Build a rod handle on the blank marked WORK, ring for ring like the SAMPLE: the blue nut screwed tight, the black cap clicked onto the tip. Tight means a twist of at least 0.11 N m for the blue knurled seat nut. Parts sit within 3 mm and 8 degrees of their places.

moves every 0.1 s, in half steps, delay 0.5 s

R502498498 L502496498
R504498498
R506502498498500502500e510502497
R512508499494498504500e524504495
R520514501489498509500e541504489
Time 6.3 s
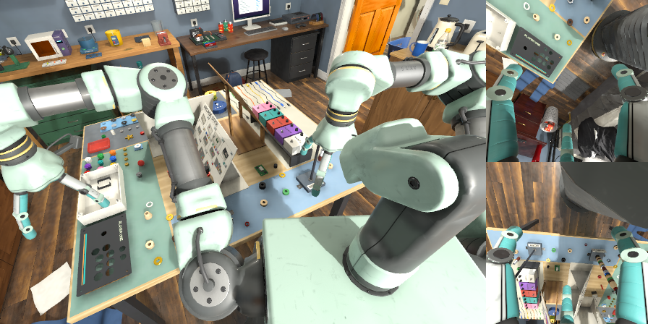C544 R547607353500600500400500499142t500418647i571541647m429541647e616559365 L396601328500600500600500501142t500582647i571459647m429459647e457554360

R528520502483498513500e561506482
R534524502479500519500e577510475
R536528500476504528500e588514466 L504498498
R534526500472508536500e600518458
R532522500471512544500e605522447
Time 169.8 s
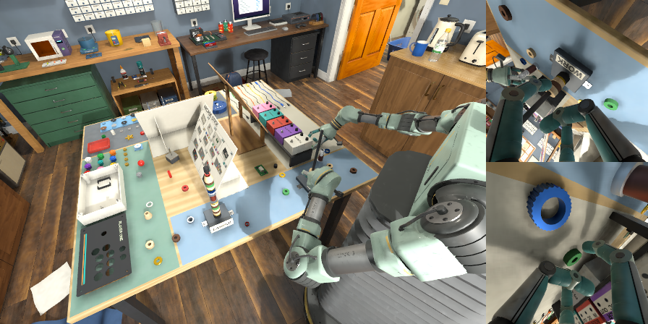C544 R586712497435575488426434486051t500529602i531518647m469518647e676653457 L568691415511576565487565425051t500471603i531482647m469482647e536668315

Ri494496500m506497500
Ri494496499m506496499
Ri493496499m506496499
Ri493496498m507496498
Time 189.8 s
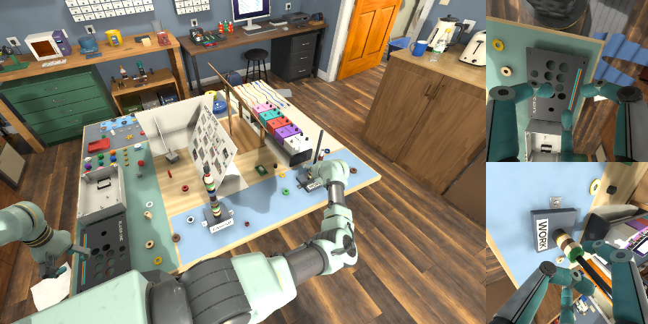C544 R570690423500575566499434575051t500529602i531518647m469517647e552646315 L357674326500600499458500409044t500530633i526485633m474485632e310623274

R376504434500482500500e485534455
R376504434500482500500e485530459
R376504434500482500500e482528465
R376504436500482502500e480528471
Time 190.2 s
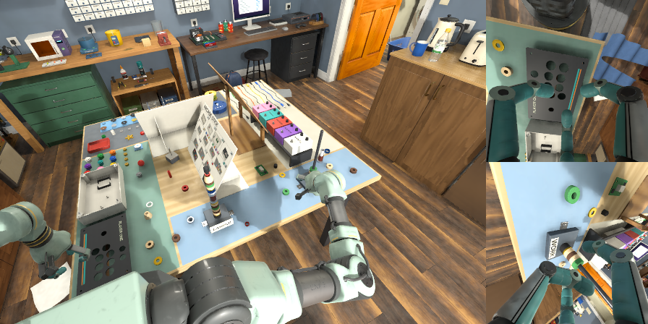C544 R558689409496575566495434575051t500529602i531518647m469517647e556650300 L357674326500600499458500409044t500530633i526485633m474485632e310623274

R376506436498482500500e478528475
R376506436498482500500e475530482
R374504436500482500500e471532486
R374504436500482502500e467534488
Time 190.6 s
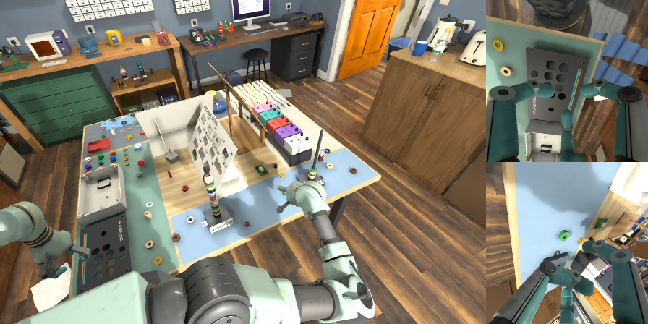C544 R534690396489575565486434574051t500529602i531518647m469517647e553658289 L357674326500600499458500409044t500530633i526485633m474485632e310623275

R376504436500482502500e461538492
R376504436500482500500e456540495
R376504436500482500500e450542499
R376504438500482500500e442544502
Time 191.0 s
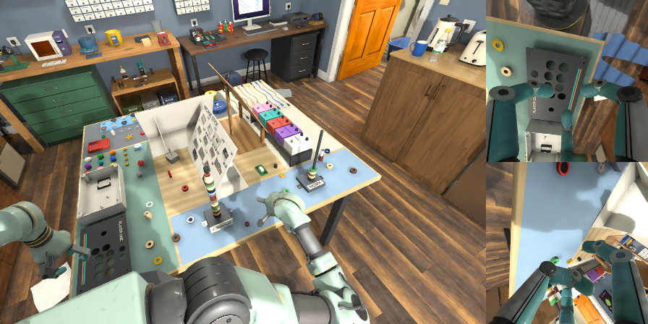C544 R515692387483576563479435573051t500529602i531518647m469517647e550661285 L357674326500600499458500409044t500530633i526485633m474485632e310623275

R374506440500482502500e434548504
R372508446500482502500e422552509
R369510452500480500500e413552513
R367512462500480500500e401550520
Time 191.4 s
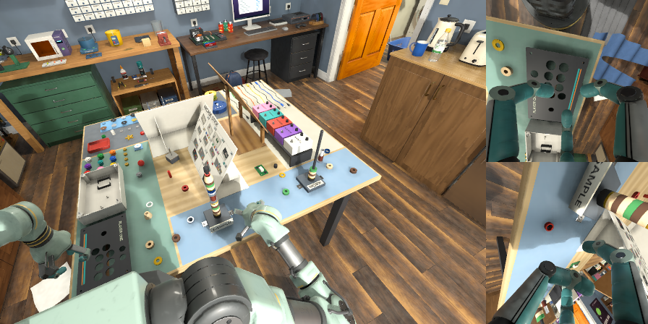C544 R494693376476576561472435570051t500529602i531518647m469517647e544668283 L357674326500600499458500409044t500530633i526485633m474485632e310623275

R366514472500480500500
R365516482500482500500
R367518490500482500500
R377516496500484500500
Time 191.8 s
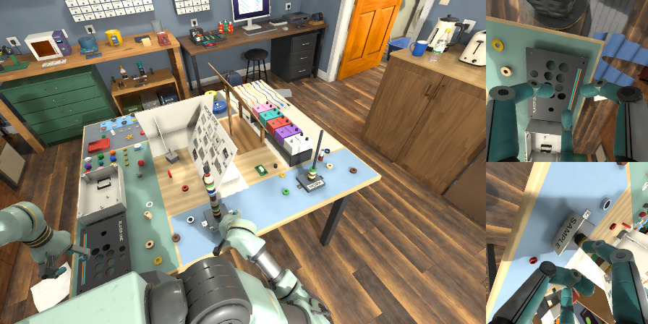C544 R469695364469575558464434566051t500529602i531518647m469517647e529678283 L357674326500600499458500409044t500530633i526485633m474485632e310623275

R394516499500486502500
R420512499500490502500
R446508499498492502500
R468504498
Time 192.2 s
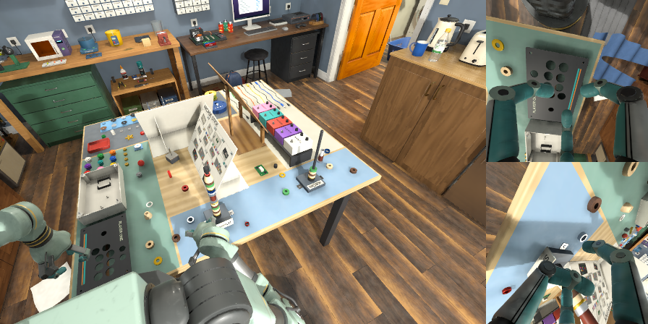C544 R445698360463576554456435562051t500529602i531518647m469517647e511686287 L357674326500600499458500409044t500530633i526485633m474485632e310623275

R482500499500496500500
R490500499
hold
hold
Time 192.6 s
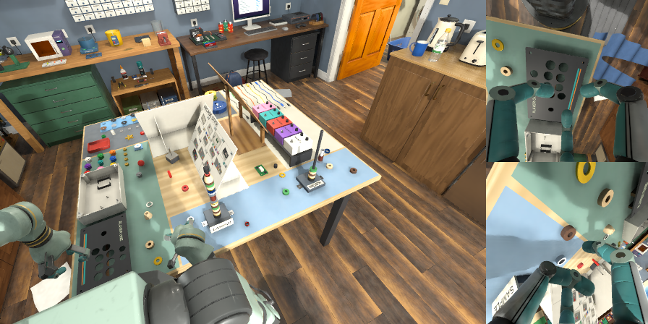C544 R429701360459575551452434559051t500529602i531518647m469517647e501688290 L357674326500600500458500409044t500530633i526485633m474485632e310623275

hold
hold
hold
hold
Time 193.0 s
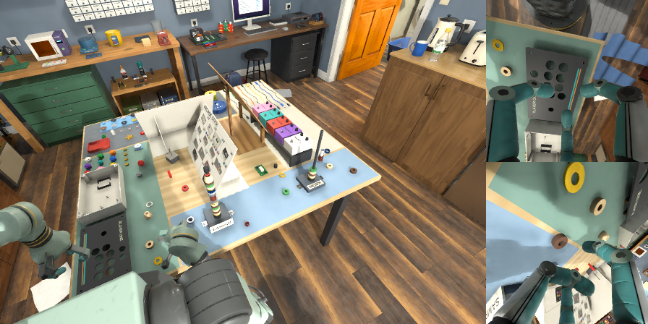C544 R424701360458576550451435558051t500529602i531518647m469517647e498688291 L357674326500600500458500409044t500530633i526485633m474485632e310623275

R504498500 L504498500
hold
R504498500
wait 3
R502516498
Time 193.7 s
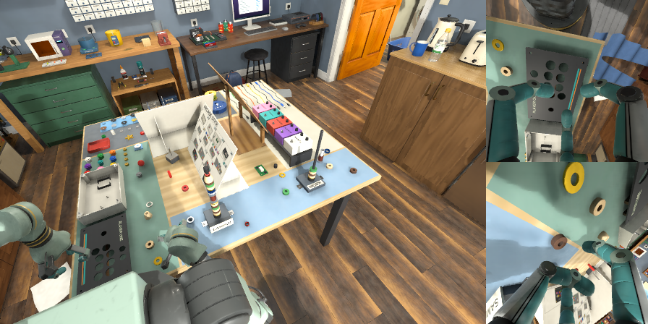C544 R424701360458576550451435557051t500529602i531518647m469517647e498688291 L357674326500600500458500409044t500530633i526485633m474485632e310623275

R502536498
R502548498
R500548500
R500538498
R500528498
R502514498
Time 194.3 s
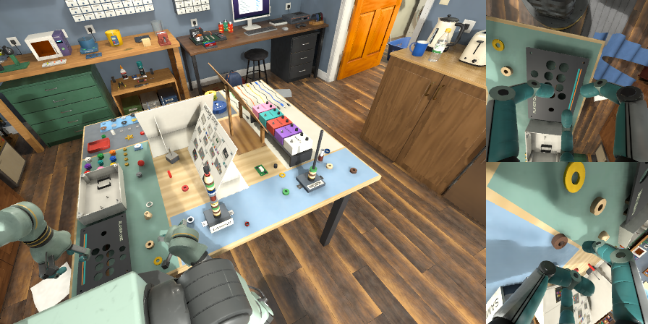C544 R424703360458576550451435557051t500529602i531518647m469517647e499688290 L357675326500600500458500409044t500530633i526485633m474485632e310623275

hold
hold
hold
hold
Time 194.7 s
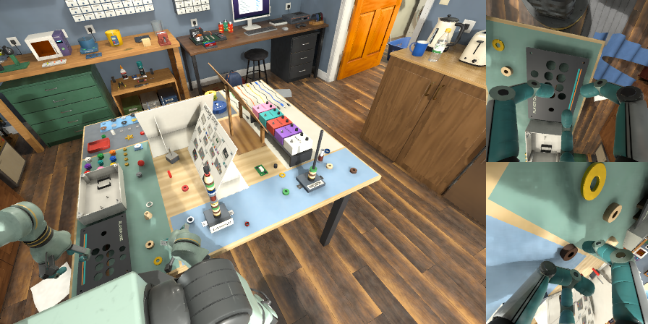C544 R424711360458576550451435558051t500529602i531518647m469517647e501688288 L357674326500600500458500409044t500530633i526485633m474485632e310623275

Ri495497500m505497500
Ri496498501m504498501
Ri496498501m504498501
Ri496498501m504498501
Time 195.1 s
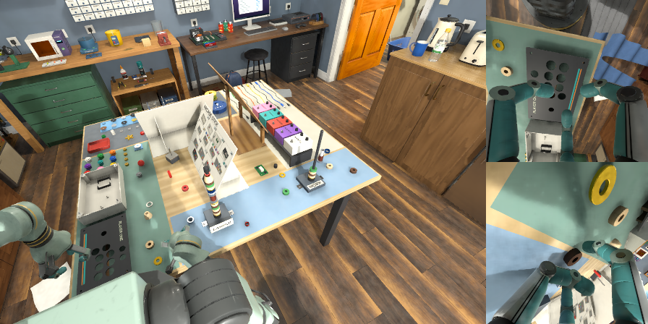C544 R424713360458576550451435557051t500529602i531518647m469517647e502688288 L357675326500600500458500409044t500530633i526485633m474485632e310623275

Ri495497500m505497500
Ri495497500m506497500
Ri494497499m506497499
Ri494497499m506497499
Ri494497499m507496498
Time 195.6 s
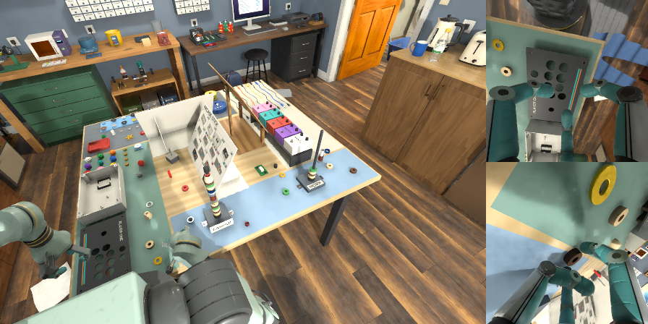C544 R424712360458576550451435557045t500529602i527516647m473515648e502688288 L357675326500600500458500409044t500530633i526485633m474485632e310623275

Ri494497499
Ri493497499m508497498
Ri492498498m509498498
Ri490498497m510499497
Rm511499496
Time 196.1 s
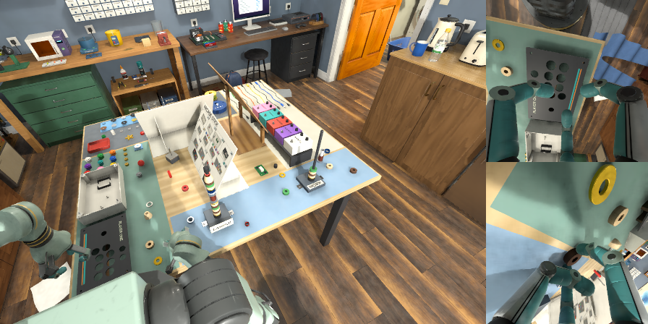C544 R424712360458576550451435557036t500529602i522512648m479512648e502688288 L357674326500600500458500409044t500530633i526485633m474485632e310623275

Re522490531
Re544478559
Re559468582
Re556462589
Re550458589
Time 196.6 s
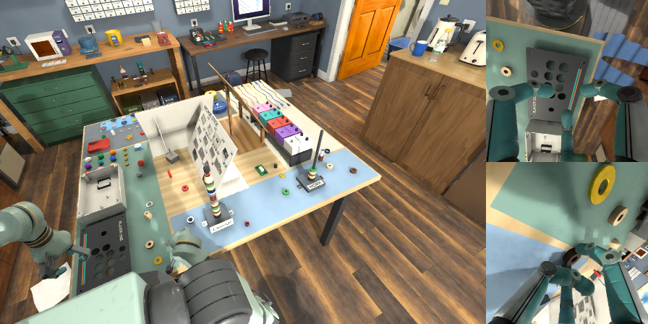C544 R424712360458576550451434557035t500529602i522512648m479511648e502688288 L357674326500600500458500409044t500530633i526485633m474485632e310623275

Re544454589
Re536452588
Re529450586
Re521448585
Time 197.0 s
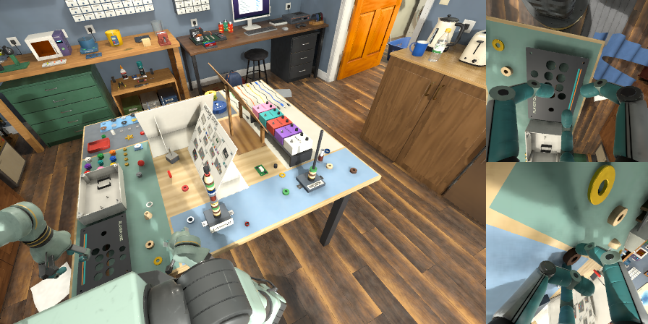C544 R424712360458575550451434557035t500529602i522512648m480511648e510684299 L357674326500600500458500409044t500530633i526485633m474485632e310623275

Re515446583
Re510452569
hold
hold
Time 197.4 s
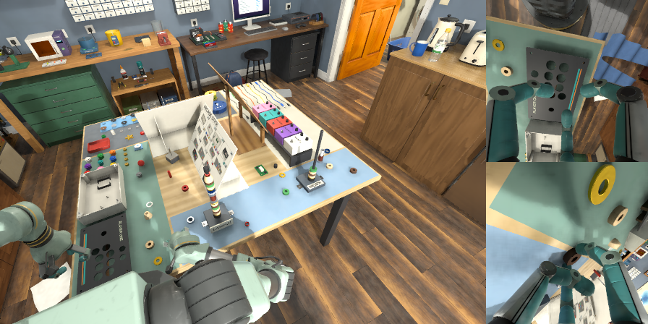C544 R424712360458575550451434557035t500529602i522512648m480511648e517676314 L357675326500600500458500409044t500530633i526485633m474485632e310623275

hold
hold
R500478498
R498456500
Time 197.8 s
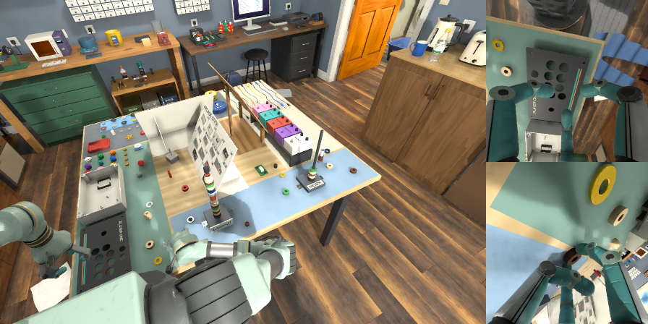C544 R424712360458575550451434557035t500529602i522512648m480511647e519669324 L358674326500600499458500409044t500530633i526485633m474485632e310623275

R494428506e490484531
R489410513e481478541
R481390523e467474552
R476378530500502500500e456470559
R472370534e446462567
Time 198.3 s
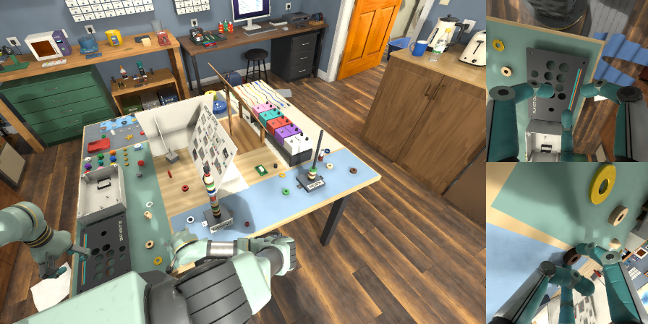C544 R424711360458576550451435557035t500529602i522512648m480511647e519667326 L358675326500600500458500409044t500530633i526485633m474485632e310623275

R472366534
R470366534
R470366534
R472366536500502500500
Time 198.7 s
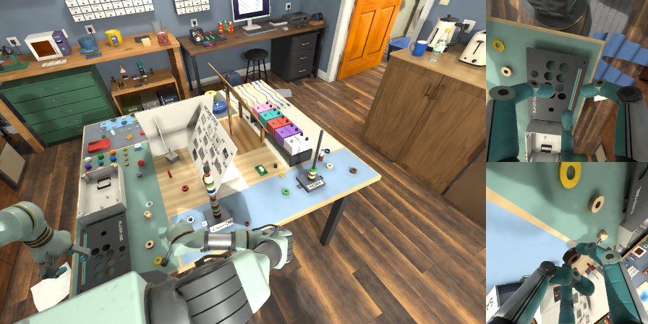C544 R423698362458576550451434557035t500529602i522512648m480511647e517665331 L358674326500600499458500409044t500530633i526485633m474485632e310623275

R472366534
R472366534
R472366534
R472366534500502500500
